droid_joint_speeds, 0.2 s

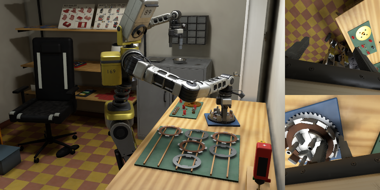R joints 67 37 -69 78 -109 91 -132, 523 -230 42, 0 1 -100, -20 -98 -1, 30. L joints 149 60 -124 99 -61 105 -125, 378 331 351, 0 0 -100, 35 -94 0, 110. Torso joints 468. Base. Camera -76 -1640 640, 11 95 -30, 99 -12 -1

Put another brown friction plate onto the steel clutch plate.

[0.02, 0.00, 0.01, 0.01, 0.01, 0.02, 0.01, 0.68, 0.00, 0.00, 0.00, 0.00, 0.00, 0.00, 0.00, 0.00, 0.000, 0.000, 0.000, 0.00]
